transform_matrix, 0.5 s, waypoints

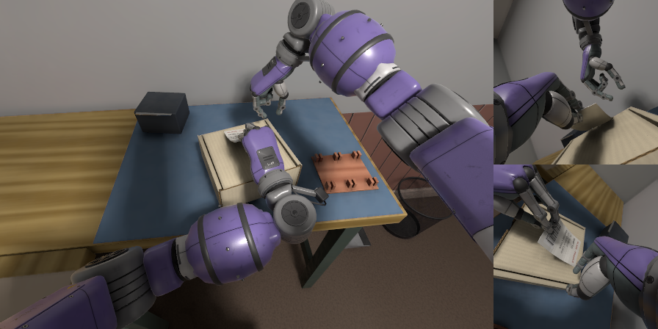R 580 -139 147, 7 -22 -97, 8 97 -21, 13, tips 15 27 124, 15 66 125, 7 43 74, -10 40 66. L 485 -72 147, 84 21 -50, -48 -12 -87, 0, tips 15 -40 123, 25 -48 125, 7 -51 125, -10 -43 56. Base. Camera 100 -10 494, 66 -9 -75, -13 -99 0
right matrix: -0.994 0.081 0.071 0.580 0.064 0.973 -0.220 -0.139 -0.087 -0.214 -0.973 0.147; gripper: 0.013; thumb: 0.015 0.027 0.124; index: 0.015 0.066 0.125; middle: 0.007 0.043 0.074; ring: -0.010 0.040 0.066
left matrix: 0.247 -0.484 0.839 0.485 -0.969 -0.122 0.215 -0.072 -0.002 -0.866 -0.499 0.147; gripper: 0.000; thumb: 0.015 -0.040 0.123; index: 0.025 -0.048 0.125; middle: 0.007 -0.051 0.125; ring: -0.010 -0.043 0.056
base: 0.000 0.000 0.000

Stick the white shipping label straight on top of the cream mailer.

right matrix: -0.996 0.013 0.084 0.585 -0.008 0.971 -0.240 -0.135 -0.085 -0.240 -0.967 0.145; thumb: 0.015 0.026 0.124; index: 0.016 0.067 0.125; middle: 0.006 0.044 0.075
left matrix: 0.246 -0.485 0.839 0.476 -0.969 -0.122 0.214 -0.075 -0.001 -0.866 -0.500 0.127; thumb: 0.018 -0.058 0.116; index: 0.021 -0.039 0.121; middle: 0.006 -0.042 0.120; ring: -0.010 -0.042 0.056
base: 0.000 0.001 -0.001
